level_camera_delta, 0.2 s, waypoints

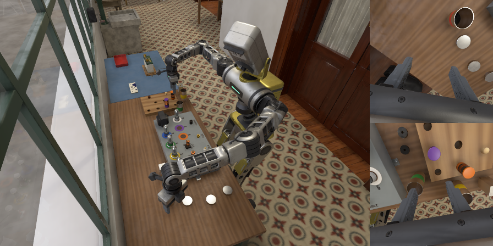R -94 843 1228, 0 100 0, -29 0 96, 52. L -57 827 415, 0 100 0, 66 0 75, 68. Base. Camera 1020, -1 69 73, 100 2 0

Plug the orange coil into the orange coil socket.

R496504534500476500500 B500500500
